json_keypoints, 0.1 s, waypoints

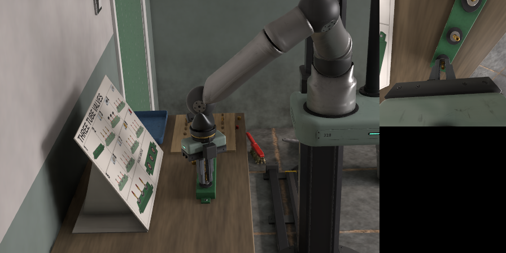R 340 -375 47, 0 0 -100, -48 88 0, 11. Base. Camera 1824 -294 893, -90 -7 -42, -5 100 -6
{"arm": {"points": [340.2, -375.3, 167.4, 347.8, -389.1, 47.4, 332.9, -361.8, 47.4]}, "base": [0.0, 0.0, 0.000]}

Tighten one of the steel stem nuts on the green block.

{"arm": {"points": [339.6, -375.7, 166.7, 337.8, -385.7, 46.7, 342.1, -366.0, 46.7]}, "base": [-0.3, 0.0, 0.000]}
